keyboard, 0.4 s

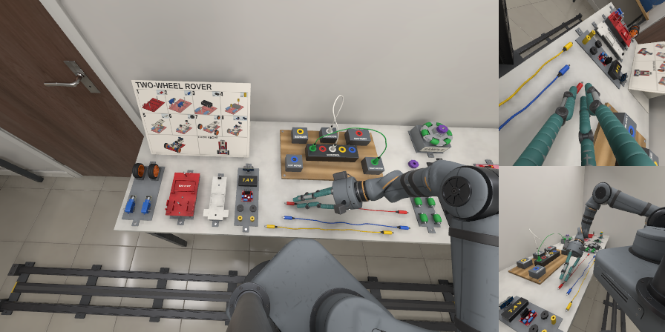R 183 738 235, -76 64 6, -64 -76 5, 21. Base. Camera 781, 0 89 46, 100 0 0

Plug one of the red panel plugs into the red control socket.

> a5 f22 s2
